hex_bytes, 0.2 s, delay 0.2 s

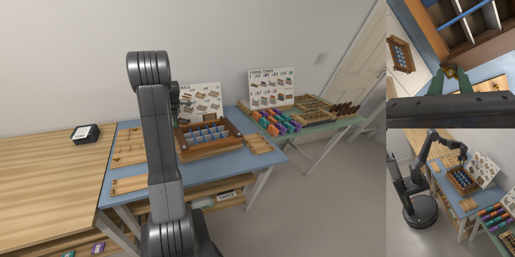R -106 515 695, 0 100 0, -8 0 -100, 26. Base. Camera 1491, 0 62 78, 100 0 0

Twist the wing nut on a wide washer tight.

7DA7F07347FD8027F2B9B800800800
